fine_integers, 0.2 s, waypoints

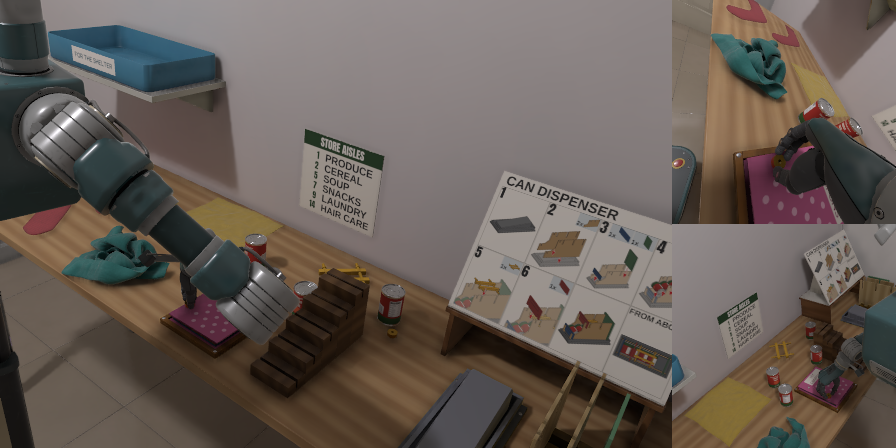R 325 -3 51, -1 1 -100, 46 89 0, 15, tips 14 33 124, 24 63 125, 6 63 125, -10 41 60, -22 41 54. Base. Camera -227 -974 861, 63 62 -47, 73 -68 10
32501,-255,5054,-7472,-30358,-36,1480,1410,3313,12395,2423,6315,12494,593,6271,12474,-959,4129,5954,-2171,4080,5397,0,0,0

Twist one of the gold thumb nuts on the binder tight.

32449,-173,4928,-14491,-27788,-61,0,1657,4624,12006,2317,5774,12327,578,5739,12293,-1059,4230,5859,-2171,4078,5305,-10,6,2
